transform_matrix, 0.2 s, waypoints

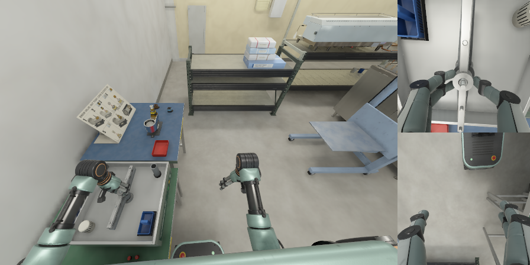R 395 -214 954, 0 0 -100, 0 100 0, 126, tips 0 -75 146, 12 74 147, -12 74 147. L 396 366 967, 0 -3 -100, 7 100 -3, 29, tips 0 24 145, 12 -22 146, -12 -22 146. Base. Camera 131 -5 1661, 67 -5 -74, -7 -100 0
right matrix: -1.000 0.000 -0.002 0.395 0.000 1.000 0.000 -0.214 0.002 0.000 -1.000 0.954; gripper: 0.126; thumb: 0.000 -0.075 0.146; index: 0.012 0.074 0.147; middle: -0.012 0.074 0.147
left matrix: -0.998 0.067 0.003 0.396 0.067 0.997 -0.025 0.366 -0.005 -0.025 -1.000 0.967; gripper: 0.029; thumb: 0.000 0.024 0.145; index: 0.012 -0.022 0.146; middle: -0.012 -0.022 0.146
base: 0.000 0.000 0.000

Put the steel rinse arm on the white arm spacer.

right matrix: -1.000 0.000 -0.001 0.395 0.000 1.000 0.000 -0.214 0.001 0.000 -1.000 0.954
left matrix: -0.998 0.067 0.002 0.396 0.066 0.997 -0.028 0.366 -0.004 -0.028 -1.000 0.966; gripper: 0.040; thumb: 0.000 0.031 0.145; index: 0.012 -0.029 0.147; middle: -0.012 -0.030 0.147
base: 0.000 -0.001 0.000
